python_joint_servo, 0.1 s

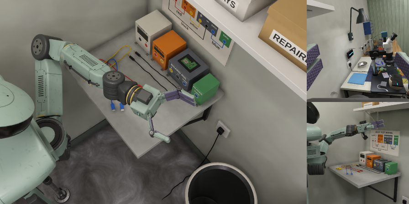R joints -62 113 48 130 -60 -10 -63, 547 -297 444, 30 -94 17, -93 -33 -17, 120. Torso joints 517. Base. Camera 236 -541 1196, 32 39 -86, 80 -60 3
arm.servo_j([-1.086, 1.975, 0.843, 2.265, -1.046, -0.168, -1.108])
arm.gripper.move(0.120)
torso.move(0.517)
base.move(0.000, 0.000, 0.000)

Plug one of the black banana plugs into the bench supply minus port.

arm.servo_j([-1.195, 1.959, 0.867, 2.286, -1.294, -0.460, -1.304])
